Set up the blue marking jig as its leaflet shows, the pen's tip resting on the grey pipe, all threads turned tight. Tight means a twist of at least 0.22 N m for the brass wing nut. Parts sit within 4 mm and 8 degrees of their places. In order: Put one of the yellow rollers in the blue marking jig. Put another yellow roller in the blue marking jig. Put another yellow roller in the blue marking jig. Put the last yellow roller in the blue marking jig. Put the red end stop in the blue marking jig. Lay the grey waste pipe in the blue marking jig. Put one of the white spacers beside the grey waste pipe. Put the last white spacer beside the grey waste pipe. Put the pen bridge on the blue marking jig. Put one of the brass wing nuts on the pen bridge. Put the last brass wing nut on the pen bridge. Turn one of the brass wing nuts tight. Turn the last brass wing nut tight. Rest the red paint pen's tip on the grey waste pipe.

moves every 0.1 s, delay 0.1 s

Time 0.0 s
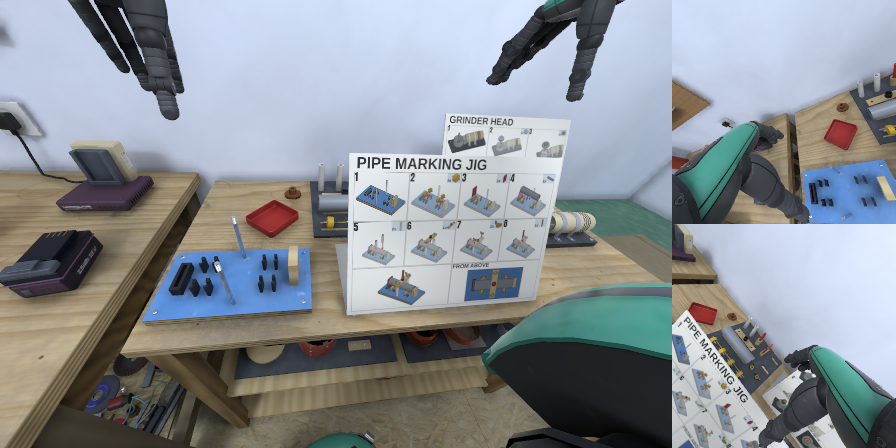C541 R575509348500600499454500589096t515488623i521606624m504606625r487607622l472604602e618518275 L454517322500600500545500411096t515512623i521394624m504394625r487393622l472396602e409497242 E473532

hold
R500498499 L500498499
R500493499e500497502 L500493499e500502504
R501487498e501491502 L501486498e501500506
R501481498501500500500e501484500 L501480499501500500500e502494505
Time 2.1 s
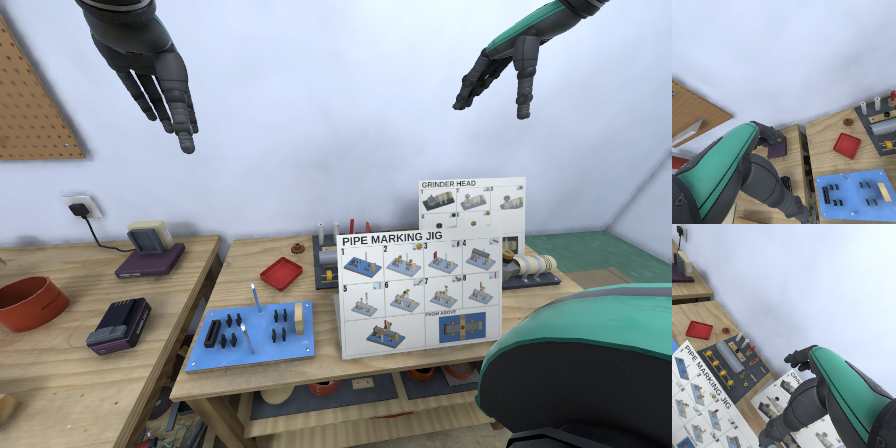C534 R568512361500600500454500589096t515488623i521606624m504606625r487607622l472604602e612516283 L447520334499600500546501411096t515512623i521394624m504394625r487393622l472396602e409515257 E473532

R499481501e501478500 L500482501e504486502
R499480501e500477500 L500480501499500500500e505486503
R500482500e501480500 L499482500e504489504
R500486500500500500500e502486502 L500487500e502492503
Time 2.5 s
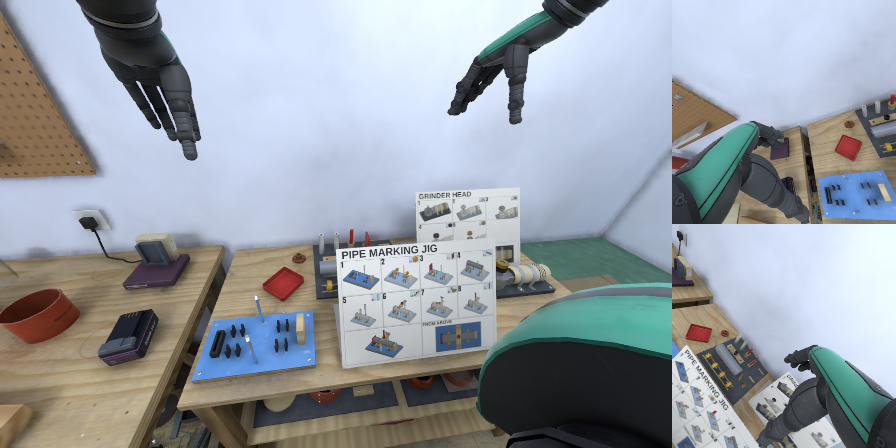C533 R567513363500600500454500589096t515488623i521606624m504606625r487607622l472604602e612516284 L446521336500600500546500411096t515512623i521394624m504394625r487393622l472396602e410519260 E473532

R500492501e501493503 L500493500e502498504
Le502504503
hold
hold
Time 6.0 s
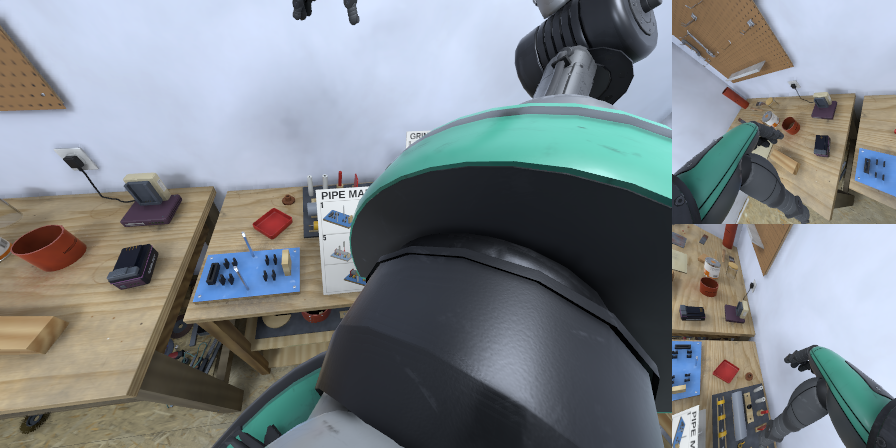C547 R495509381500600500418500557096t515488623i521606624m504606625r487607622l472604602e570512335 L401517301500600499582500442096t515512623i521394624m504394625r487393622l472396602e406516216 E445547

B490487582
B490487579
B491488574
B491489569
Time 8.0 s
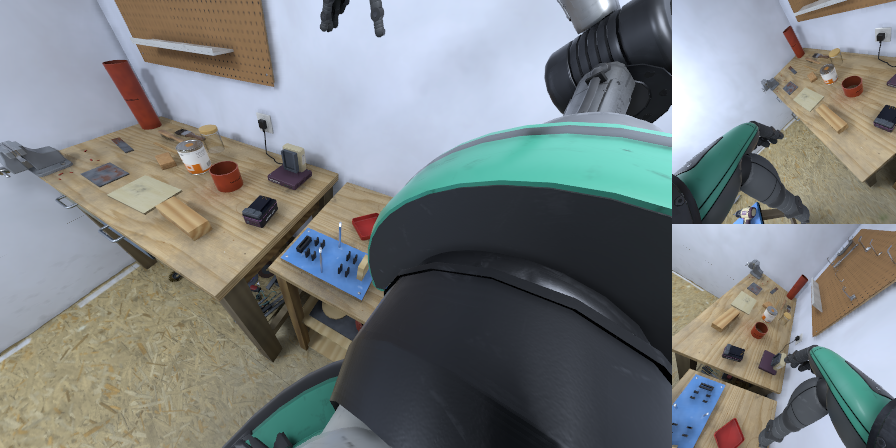C545 R513510380500600500425500566096t515488623i521606624m504606625r487607622l472604602e584513323 L410518312500600499574500433096t515512623i521394624m504394625r487393622l472396602e404517229 E452545

E577473
hold
hold
hold
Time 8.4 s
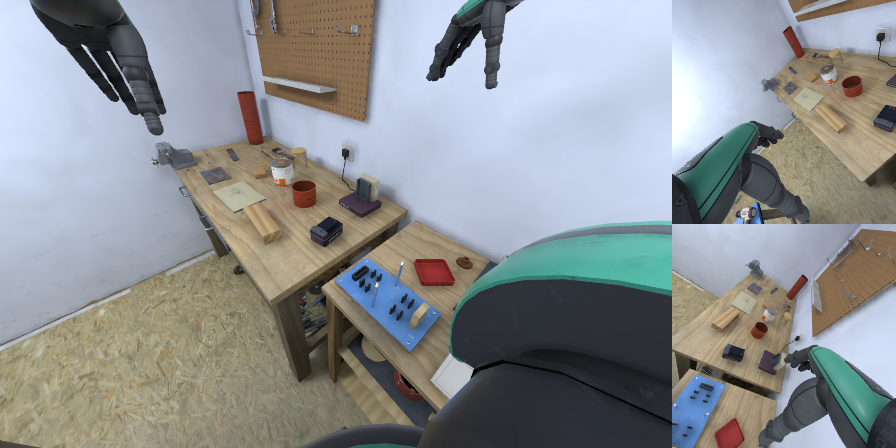C539 R559512368500600500449500586096t515488623i521606624m504606625r487607622l472604602e608515292 L440521335500600499551500414096t515512623i521394624m504394625r487393622l472396602e409519258 E470538

hold
hold
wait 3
Ri498500500m500487500r500495501
Ri496500500m500461491r500472499l501485506
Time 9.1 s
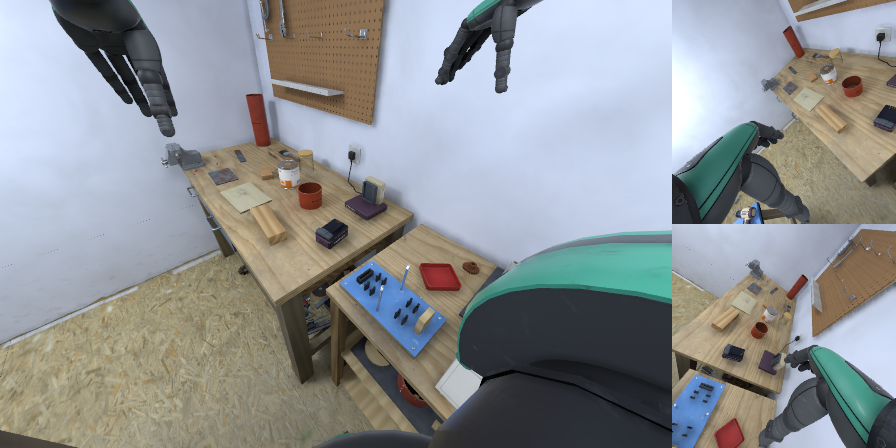C539 R560513367500600500449500586096t515488623i521606624m504603625r487606622l472604602e609515291 L441521335500600499550500413096t515512623i521394624m504394625r487393622l472396602e409520258 E470538

Ri495500500m501444468r501440477l505454502
Rm502454454r502442452l507437477
Ri498500500m502478460r505467448l506454454
Rr502493468l504483460
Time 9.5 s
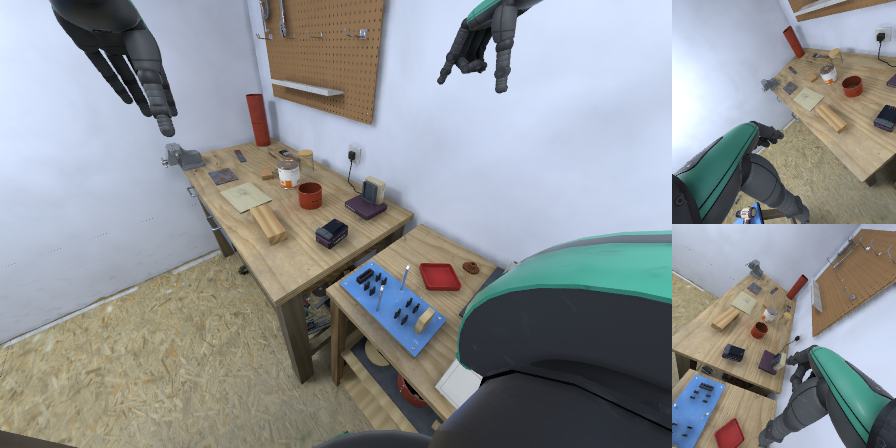C539 R560513367500600500449500586072t515488623i516604624m505546587r490542587l477545593e609515291 L441521335500600499550500413096t515512623i521394624m504394625r487393622l472396602e409520258 E470538

Rr500500489l501499481
Rr500500497l500501494
R498505500499501499500t500504501i500496501l501500496
R492519501497503495500t500510501i500490501
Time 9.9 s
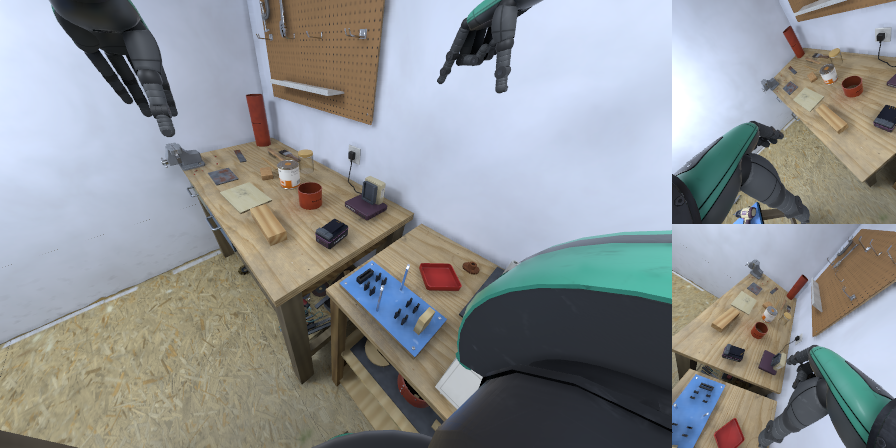C539 R560513367500600500450500586072t515488623i515605624m506544574r490540567l478539562e609515291 L441521335500600499550500413096t515512623i521394624m504394625r487393622l472396602e409520258 E470538

R486535502494504492500t500511501i500488501
R482547503493505489500t500513500i500487500
R480553503492506488500t500512500i500487500
R480556503492506488500t500513500i500487500
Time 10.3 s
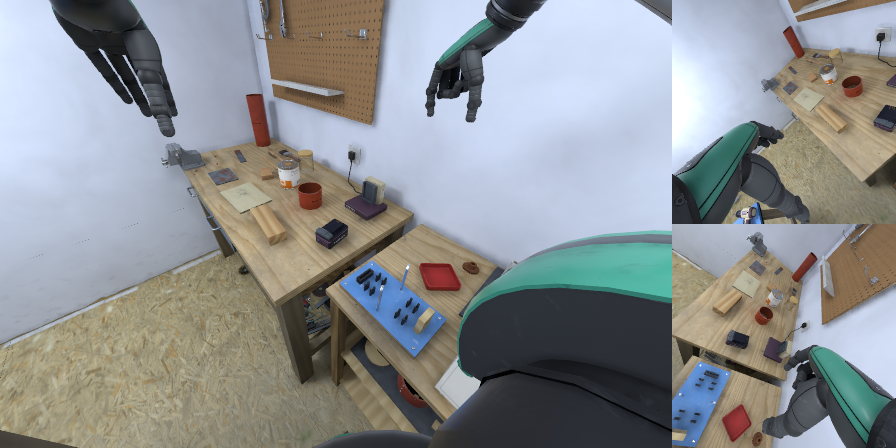C539 R553531368515598489457516589046t515504624i516587625m506544574r490540566l479539560e607513293 L441521335499600499550500413096t515512623i521394624m504394625r487393622l472396602e409520258 E470538

R481556504493506490500t500514500i500487500
R483556504495505491500t500511500i500495500
R485556505498505492500t500503500i500495500
R488557506502505494500t500502500
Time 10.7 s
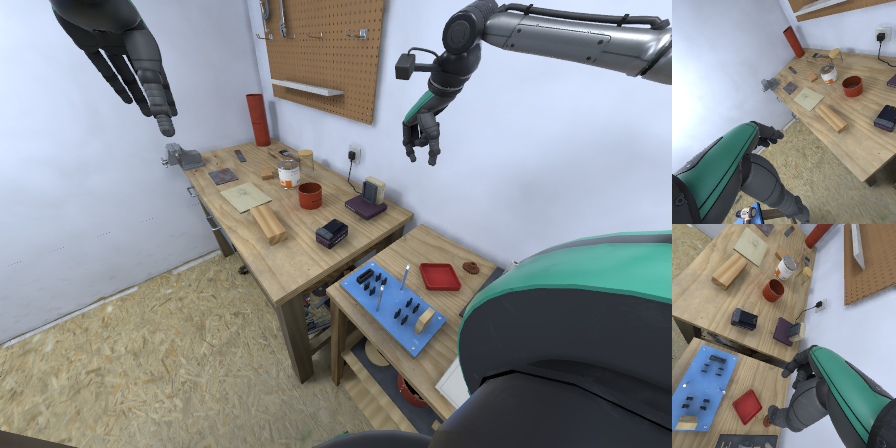C539 R547552369526594480467528590028t515517624i516577625m506544574r490540566l479539560e603509296 L441521335499600499550500413096t515512623i521394624m504394625r487393622l472396602e409520258 E470538

R493556507506504496500t500499500i500499500
R499552508512503498500t501512498i501488498m500500498r500501498l500500498
R504545509518502500500t500502500i499500500m499500500r500501500l500500499e513524497
R508536508521500502500m500500501e517522489
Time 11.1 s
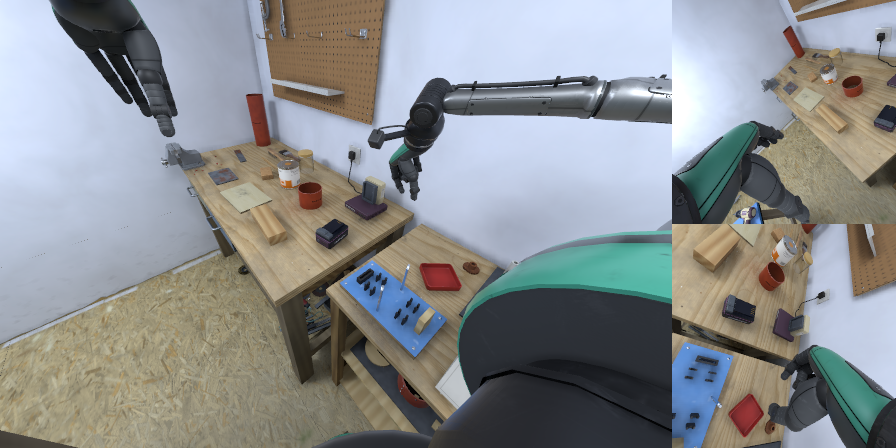C539 R546577373531595492474517595018t516523624i516569624m506544573r490540565l479539559e603513299 L441521335500600499550500413096t515512623i521394624m504394625r487393622l472396602e409520258 E470538

R509528507521498504500m500500501r500500501l500500501e514510485
R510522505520497504500e510496483
R512519504520496504500e506487483
R514517503519495504500
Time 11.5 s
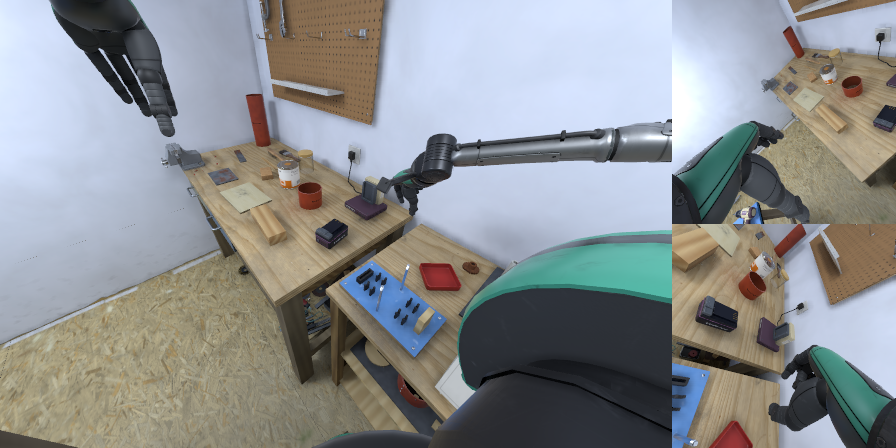C539 R550587376525594521470487595025t515519624i515575625m506544574r490541566l479539560e607513293 L441521335500600499550500413096t515512623i521394624m504394625r487393622l472396602e409520258 E470538

R515515502518492505500
R517513501516489505500
R518511499513487504500
R518508496508484502500
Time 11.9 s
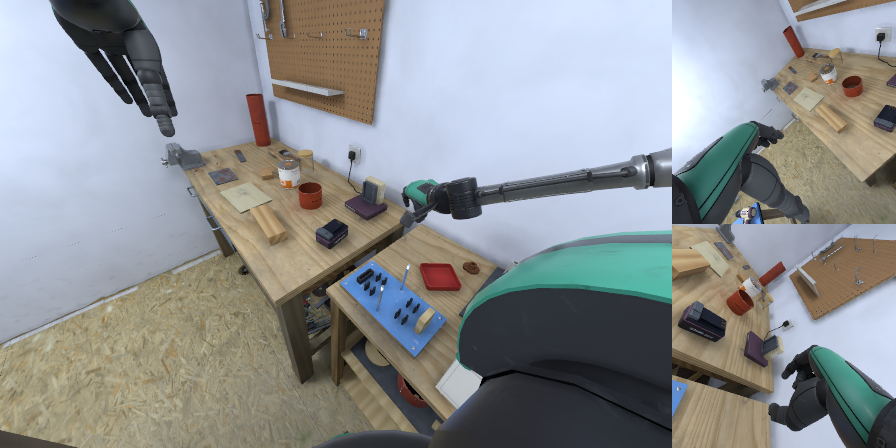C539 R556593378514589544459464584025t515519624i515575625m506544574r490541566l479539560e611512285 L441521335500600499550500413096t515512623i521394624m504394625r487393622l472396602e409520258 E470538

R516505494504482500500
R514503492500481498500
R512501491498481497500
R511501490496481496500
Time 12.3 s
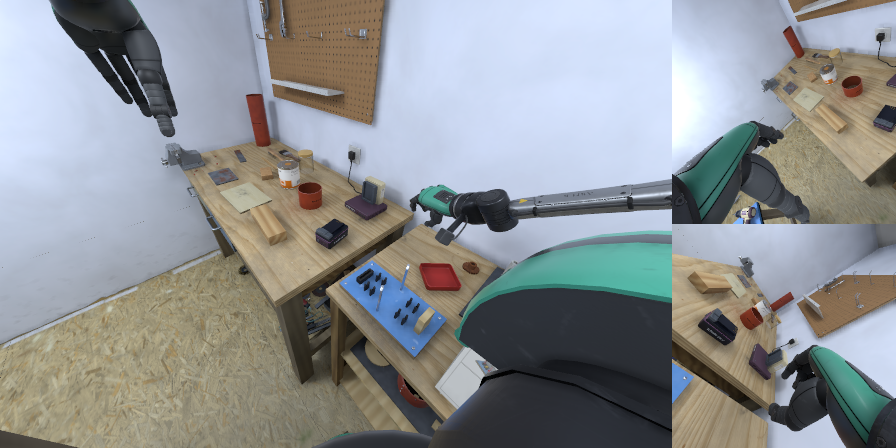C539 R561594375503587548438464569025t515519624i515575625m506544574r490541566l479539560e615514277 L441521335500600499550500413096t515512623i521394624m504394625r487393622l472396602e409520258 E470538

R511500490496481495500
R511500489495482494500
R510500489495482493500
R509500488495482493500
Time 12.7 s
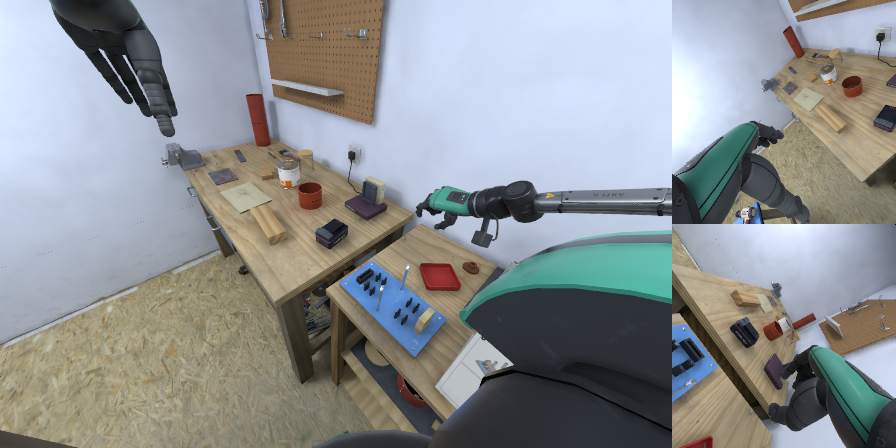C539 R566595370498590543419474552025t515519624i515575625m506544574r490541566l479539560e617517271 L441521335500600499550500413096t515512623i521394624m504394625r487393622l472396602e409520258 E470538

R509500488495482493500
R510501488495482493500
R511503487495482493500e501505501
R512504486495482493500e501506502
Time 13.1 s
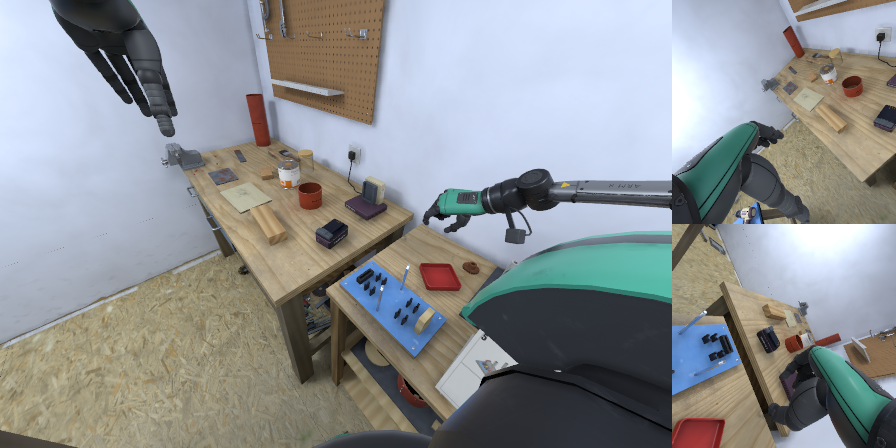C539 R569595365497593537407484533025t515519624i515575625m506544574r490541566l479539560e617518270 L441521335500600499550500413096t515512623i521394624m504394625r487393622l472396602e409520258 E470538

R513506486495482493500
R514507485496482494500
R516509484496482495500
R518511484495482495500
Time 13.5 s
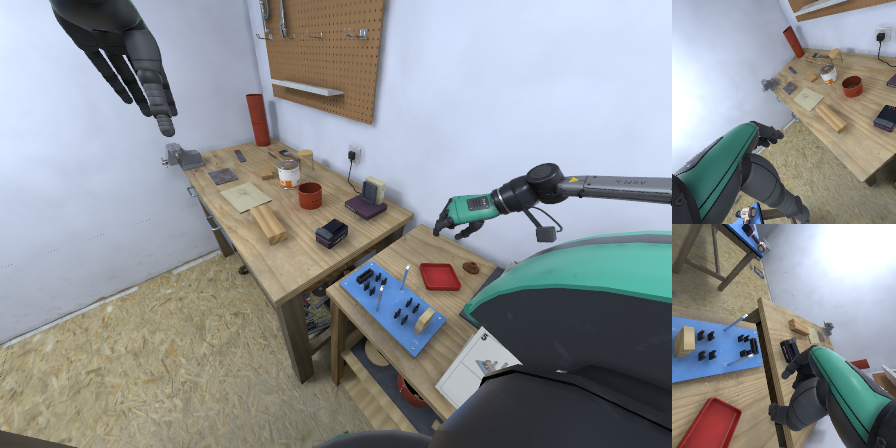C539 R576598358496595530400495505025t515519624i515575625m506544574r490541566l479539560e618520271 L441521335500600499550500413096t515512623i521394624m504394625r487393622l472396602e409520258 E470538

R520514483494481495500
R521516482494481495500
R523518482494482496500
R524520481493482496500
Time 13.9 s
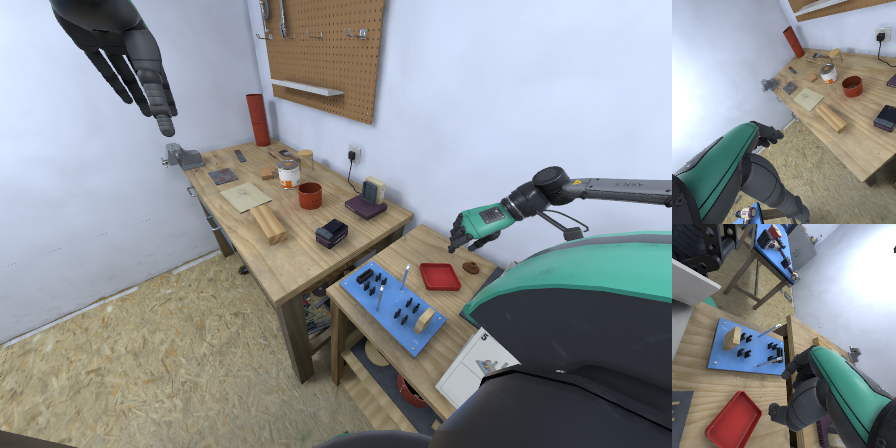C539 R583604351496597523402500481025t515519624i515575625m506544574r490541566l479539560e617521273 L441521335500600499550500413096t515512623i521394624m504394625r487393622l472396602e409520258 E470538

R526522480492482496500
R526523481492482496500
R527525481492482496500
R527529480492482496500
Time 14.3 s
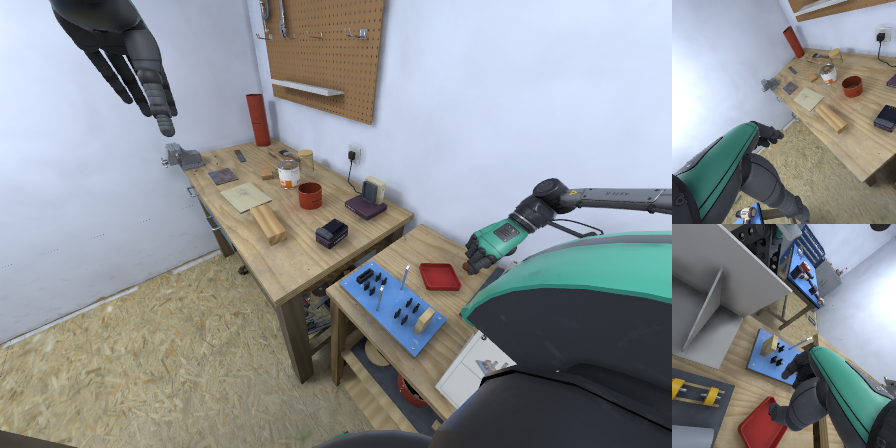C539 R596615342496599510412501453025t515519624i515575625m506544574r490541566l479539560e616525281 L441521335500600499550500413096t515512623i521394624m504394625r487393622l472396602e409520258 E470538

R525535482493484496500
R520545486494487497500
R513549490496491497500
R506544495498495498500
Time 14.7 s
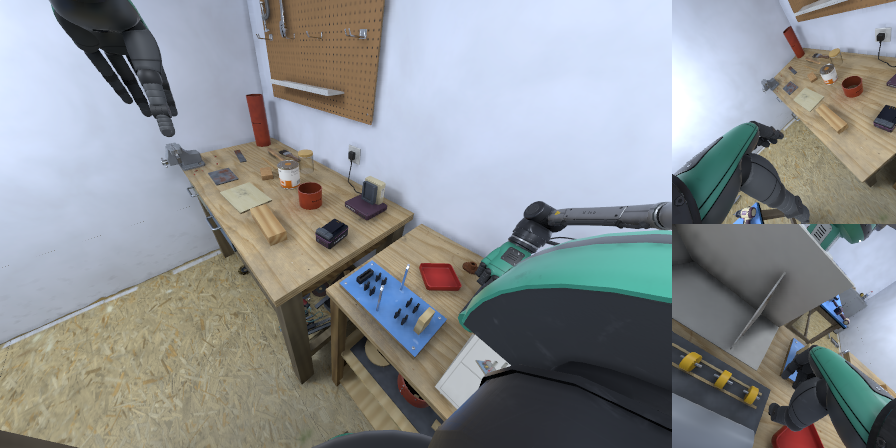C539 R604632335499600501423500437025t515519624i515575625m506544574r490541566l479539560e613532290 L441521335500600499550500413096t515512623i521394624m504394625r487393622l472396602e409520258 E470538

R502531499
R500515500
R500504500
hold
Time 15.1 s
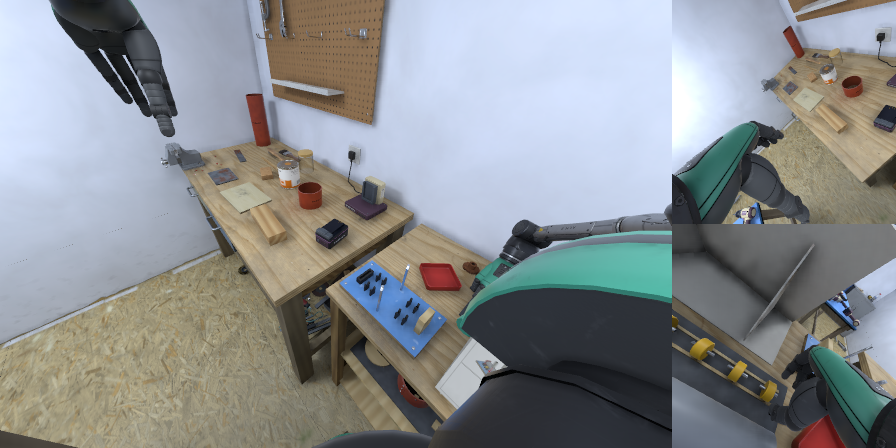C539 R605641335500600500424500436025t515519624i515575625m506544574r490541566l479539560e611537294 L441521335500600499550500413096t515512623i521394624m504394625r487393622l472396602e409520258 E470538

hold
hold
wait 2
R499499500
hold
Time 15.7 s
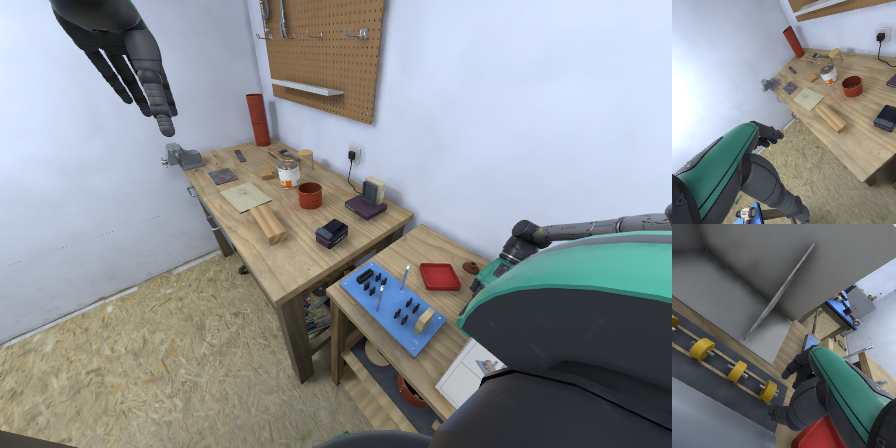C539 R605641335500600501424500436025t515519624i515575625m506544574r490541566l479539560e611537294 L441521335500600499550500413096t515512623i521394624m504394625r487393622l472396602e409520258 E470538

hold
hold
R502508497499500500500
R503516495
R502519496499499501500
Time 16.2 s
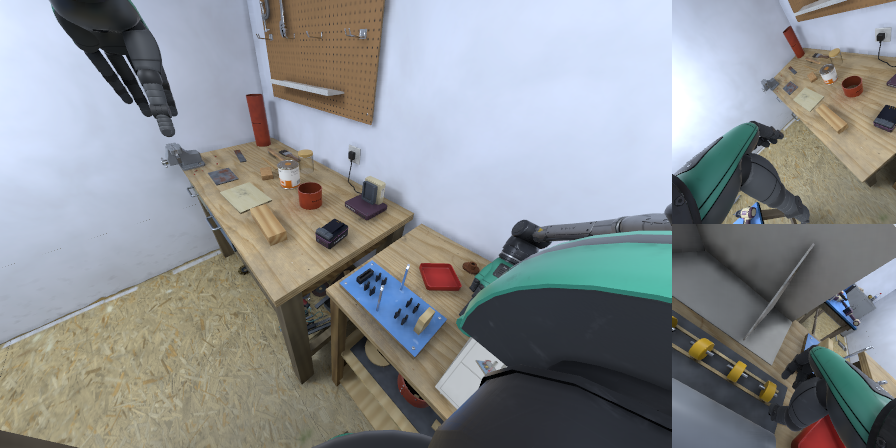C539 R605643334500600500424500436025t515519624i515575625m506544574r490541566l479539560e610539295 L441521335500600499550500413096t515512623i521394624m504394625r487393622l472396602e409520258 E470538

R501516499
R500510500500500500500
hold
hold
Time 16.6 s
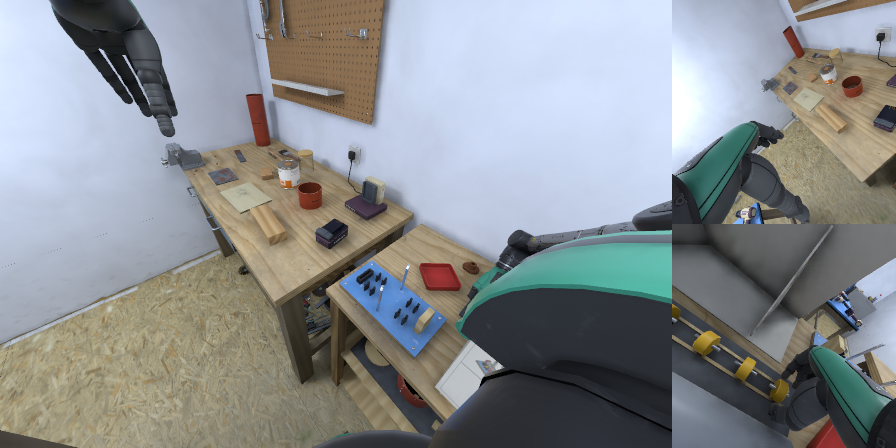C539 R606648333499600499424499435025t515519624i515575625m506544574r490541566l479539560e609542297 L441521335500600499550500413096t515512623i521394624m504394625r487393622l472396602e409520258 E470538

Rt500503500i500498500
Rt500506500i500495500
hold
Rt500505500i500495500
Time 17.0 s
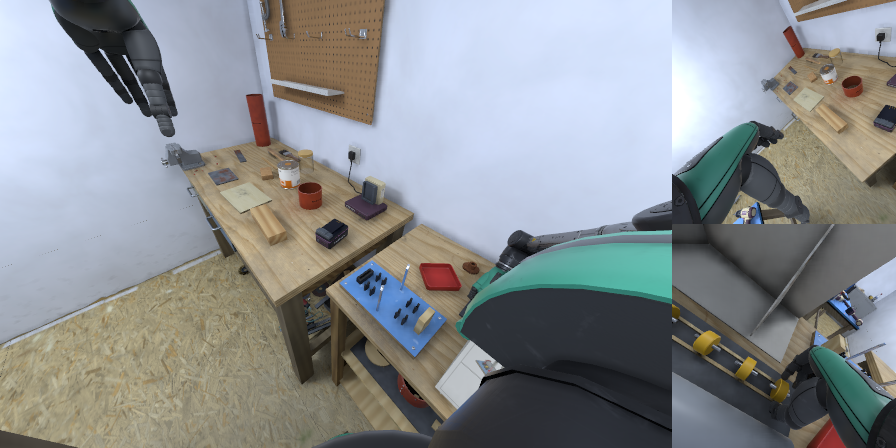C539 R606648334499600499424499435018t515524624i515571625m506544574r490541566l479539560e609542297 L441521335500600499550500413096t515512623i521394624m504394625r487393622l472396602e409520258 E470538

Rt500504500i500495500
Rt500504500i500495500
Rt500503499i501496499
Rt500509497i501491497m500500498r500500498l500501498
Rt501516495i502485495m500500497r500500497l501500497
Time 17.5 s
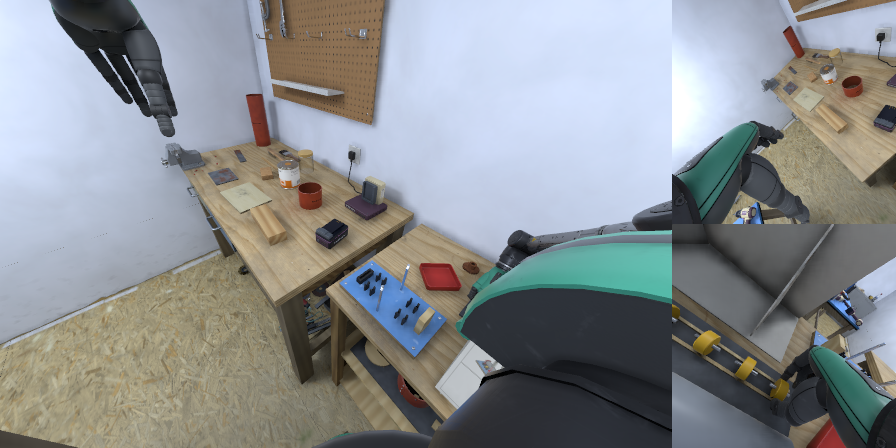C539 R606648334499600499424499435015t515526625i515569626m506544574r490541566l479539560e609542297 L441521335500600499550500413096t515512623i521394624m504394625r487393622l472396602e409520258 E470538

Rt501517496i502485496m500500497l501500497
Ri502485496m500500497r500500497l501501497
Rm500500497r500500497l501500498
Ri502484496m500500497r500500497l500500498
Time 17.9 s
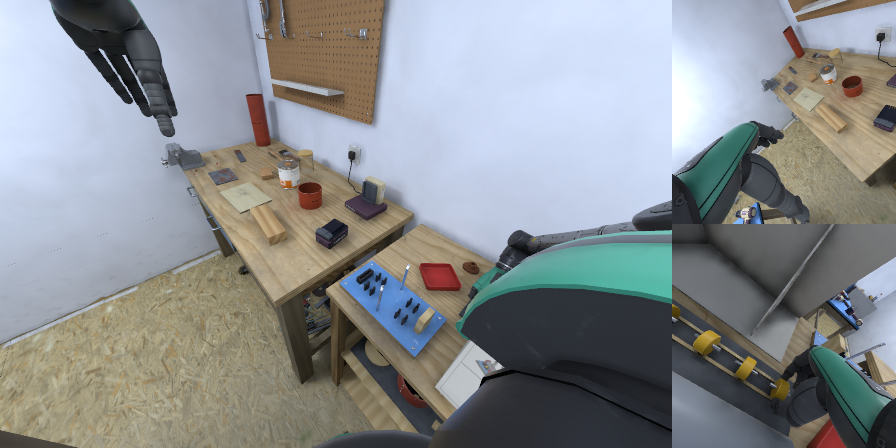C539 R606648334499600499424499435013t515527624i515568625m506544570r490540562l479540556e609542297 L441521335500600499550500413096t515512623i521394624m504394625r487393622l472396602e409520258 E470538

Rm500500497r500500497l500500498
hold
R500498499m500500497r500501497l500501498
R500486500
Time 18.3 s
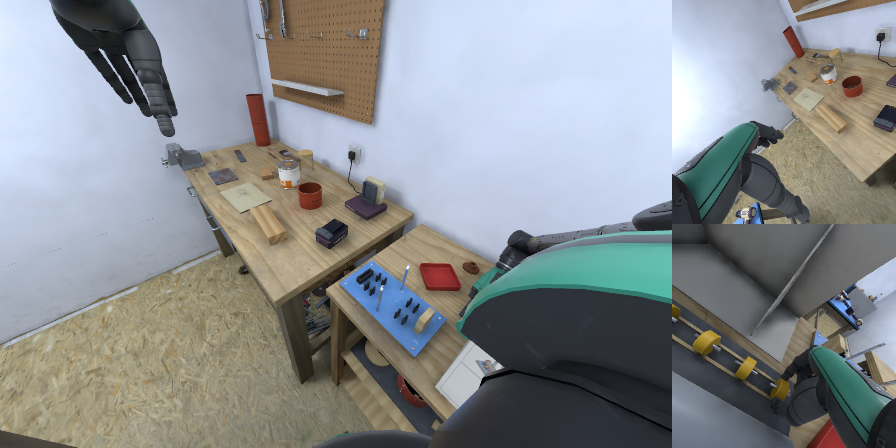C539 R606648334499600499424499435013t515527624i515568625m506544567r490540559l479540553e609541297 L441521335500600499550500413096t515512623i521394624m504394625r487393622l472396602e409520258 E470538

R499471501t502516495m500500497l500501498
R493458503m500501498r499501499
R486451505499500501500e510480482
R476452510498500501500e507487485
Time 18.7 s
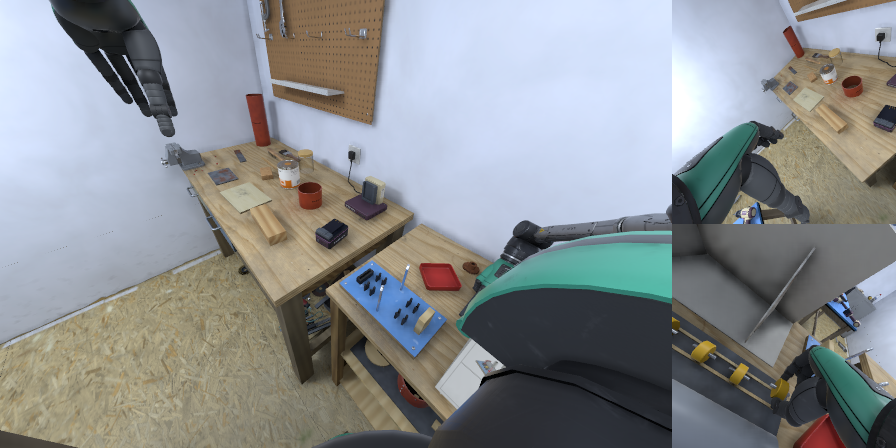C539 R604635334499600500424499435013t516528624i515568625m507544564r490542557l478541551e613533290 L441521335500600499550500413096t515512623i521394624m504394625r487393622l472396602e409520258 E470538

R466459515497500501500m500500499r500501499l500501500
R457470519497500501500
R452479522497501502500
R449486523497501502500
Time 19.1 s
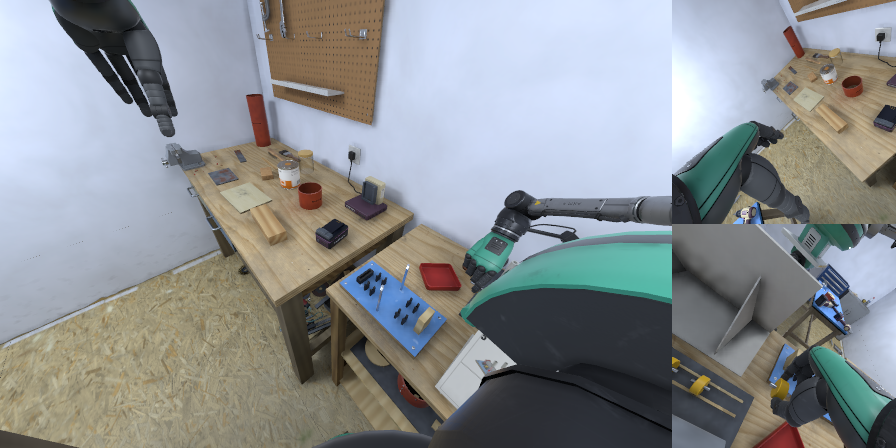C539 R592621340499600497424497435014t516528624i515568625m507545563r490542556l478542551e613532290 L441521335499600499550500413096t515512623i521394624m504394625r487393622l472396602e409520259 E470538

R448488523497500502500
R448489522497500502500
R448490522497500502500
R448492523497501502500
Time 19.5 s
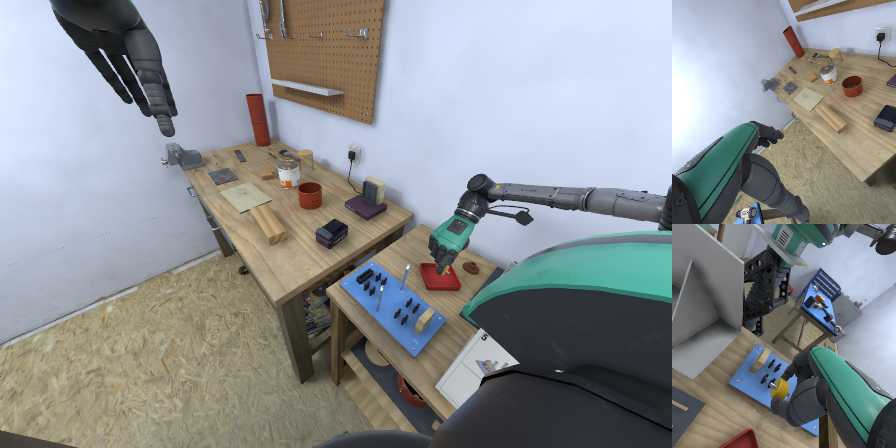C539 R568615350496600492424491436013t516528624i515568625m507545562r490543556l478542551e606540301 L441521335499600499550500413096t515512623i521394624m504394625r487393622l472396602e409520258 E470538

R448496523497500502500
R450508522498500502500
R455522519498500501500
R466537514
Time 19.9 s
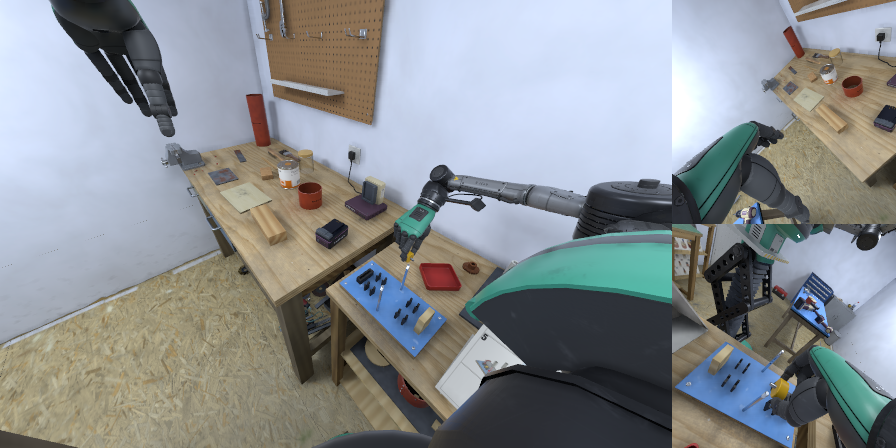C539 R546616359493599487424487436013t516528624i515568625m507545562r490543556l478542551e594549312 L441521335499600499550500413096t515512623i521394624m504394625r487393622l472396602e409520258 E470538

R478546509500500501500e470522518
R489545505e477518511
R497537502
R500522499
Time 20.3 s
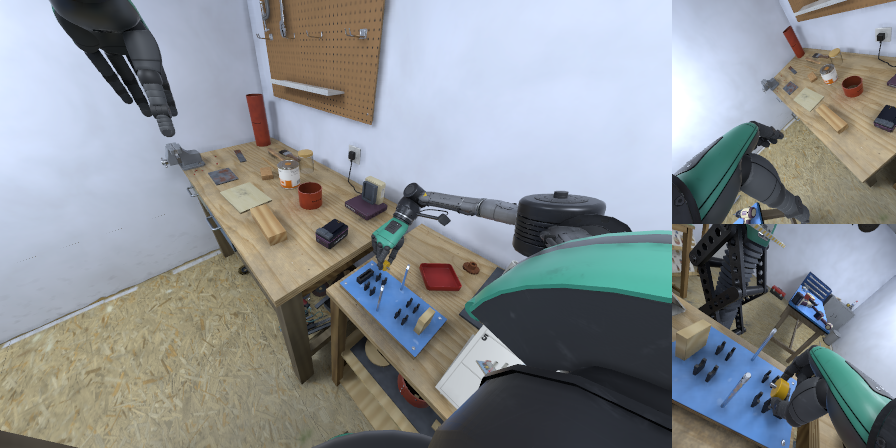C539 R538631362493599486424485437013t516528624i515568625m507545562r490543556l478542551e585555317 L441521335500600499550500413096t515512623i521394624m504394625r487393622l472396602e409520258 E470538

hold
R501500500
hold
hold
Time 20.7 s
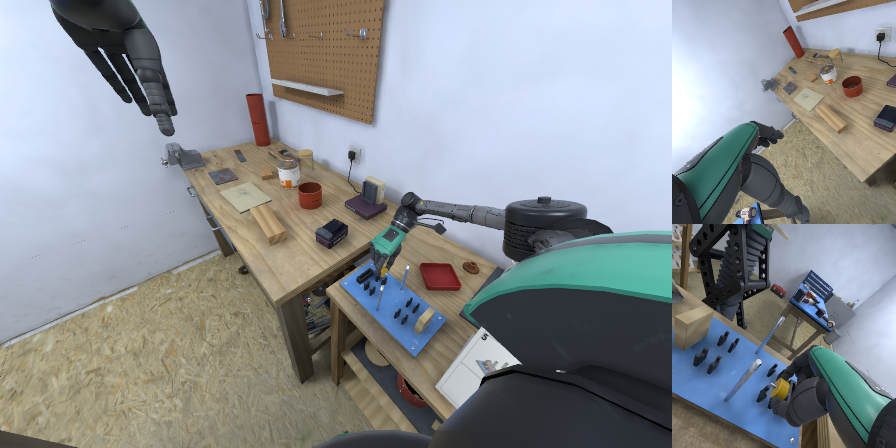C539 R538637363492599487424486437013t516528624i515568625m507545562r490543556l478542551e583558318 L441520335500600499550500413096t515512623i521394624m504394625r487393622l472396602e409519258 E470538

R499501500500501500500t501515496
R499503499
R500503499
R500503499
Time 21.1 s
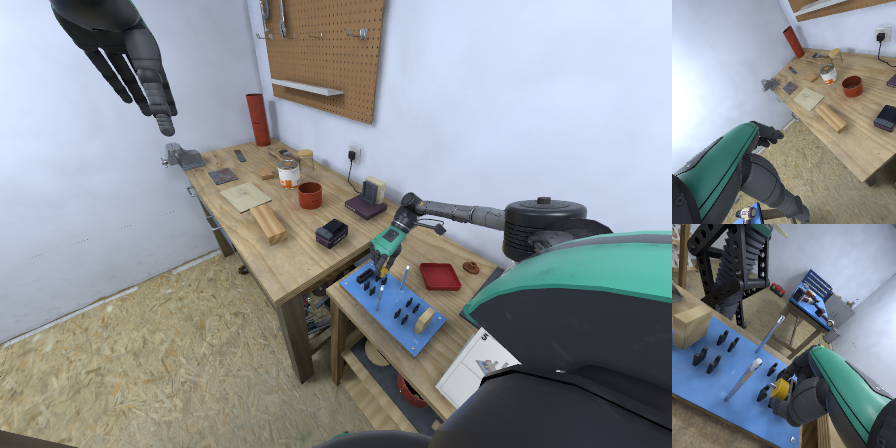C539 R537638362492599487424486437014t516528624i515568625m507545562r490543556l478542551e583558317 L441520335500600499550500413096t515512623i521394624m504394625r487393622l472396602e409519258 E470538

R500504500
R500506500
hold
hold
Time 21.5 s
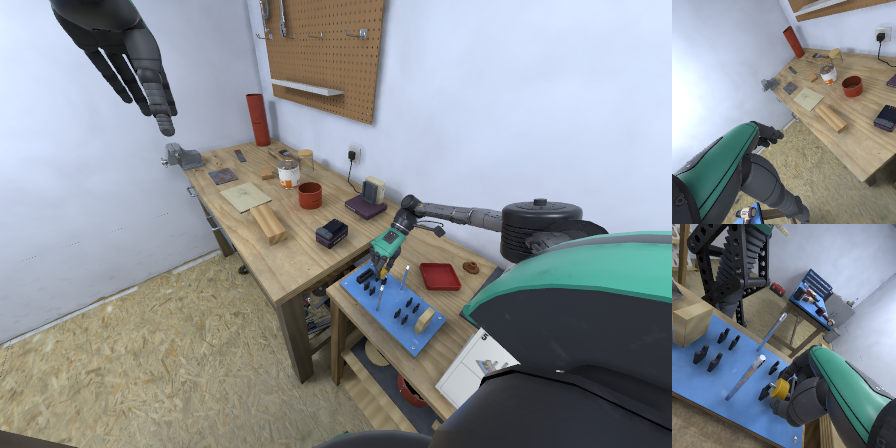C539 R538640362492599487424486437014t516528624i515568625m507545562r490543556l478542551e582559318 L441520335500600499550500413096t515512623i521394624m504394625r487393622l472396602e409519258 E470538

hold
hold
hold
R500500499
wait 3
R500505500
R500511500
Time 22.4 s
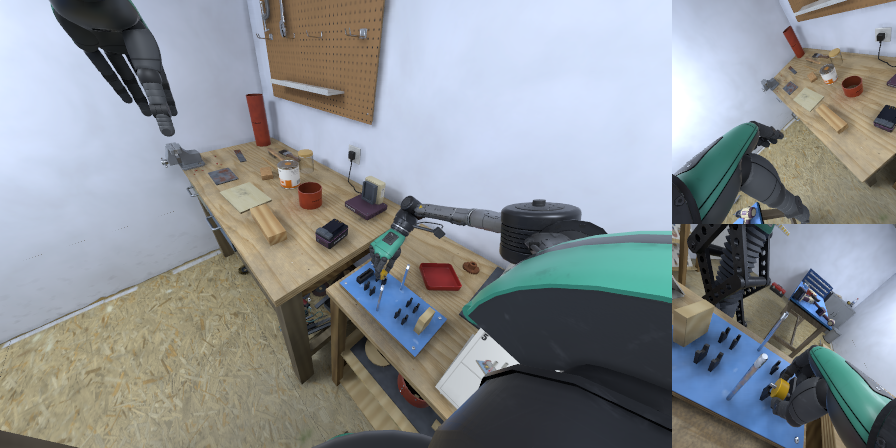C539 R538640362492599487424486437014t516528624i515568625m507545562r490543556l478542551e582559318 L441520335500600499550500413096t515512623i521394624m504394625r487393622l472396602e409519258 E470538

R500511499
R500507500t500511497i502488497
R500503500t500504499i501496499
Rt500499500i500501500
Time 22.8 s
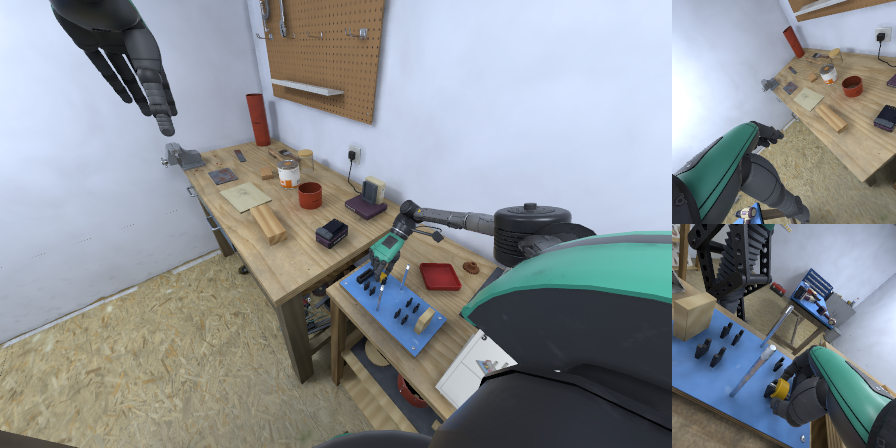C539 R537644362492599487424485437014t515527624i515568625m507545562r490543556l478542551e580561318 L441520335500600499550500413096t515512623i521394624m504394625r487393622l472396602e409519258 E470538

Rt500499500i500501500
Rt500498500i500502500
Rt500498500i500502500
Rt500497500i500503500
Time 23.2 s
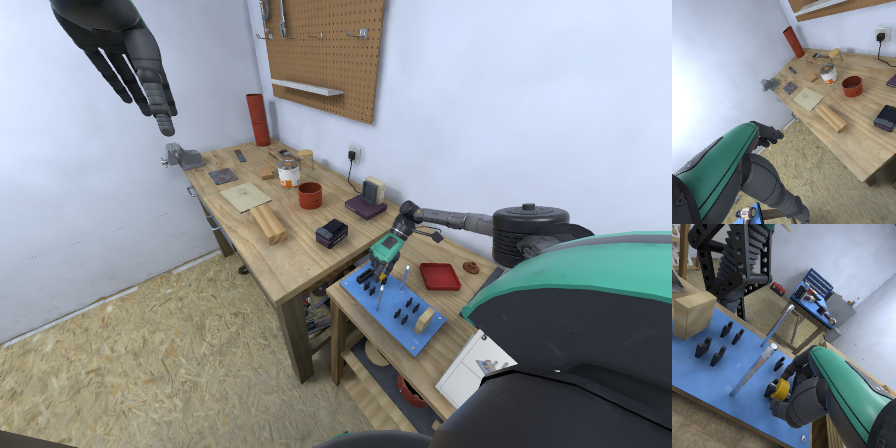C539 R538644362492599487424486437018t515525624i515571625m507545562r490543556l478542551e580561318 L441520335500600499550500413096t515512623i521394624m504394625r487393622l472396602e409519258 E470538

Rt500497500i500501500m500499502r500499502l500499501
Rm500499506l501498503
Rt500498500m500499509r500498506l501498506
Rm500499507r500499504l500500504
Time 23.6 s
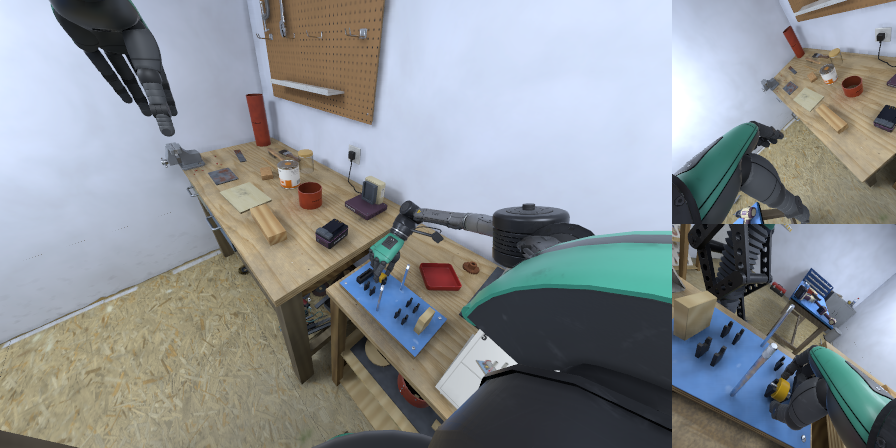C539 R538644362492599487424486437020t515522624i515572625m507543568r490541559l479540554e580561318 L441520335500600499550500413096t515512623i521394624m504394625r487393622l472396602e409519258 E470538

Rm500500505l500499503
Rr500500502l500500502
R500497500t500498500i500502500
R500484499m500501501r500500502l500500502
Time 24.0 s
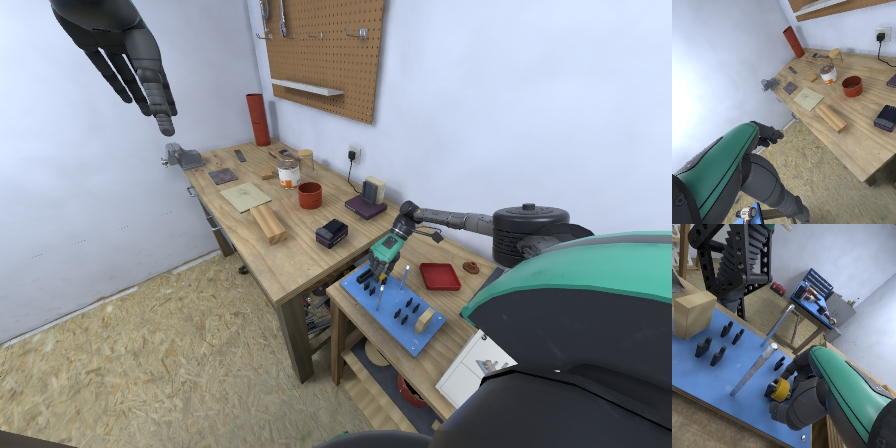C539 R538644362492599487424486437022t515521624i515572625m507543573r490541563l478540558e580561318 L441520335500600499550500413096t515512623i521394624m504394625r487393622l472396602e409519258 E470538

R502468498r500500502
R508454496501500500500m500500501r500500502
R516449491501500499500r500500502
R528455484502500498500l501500501
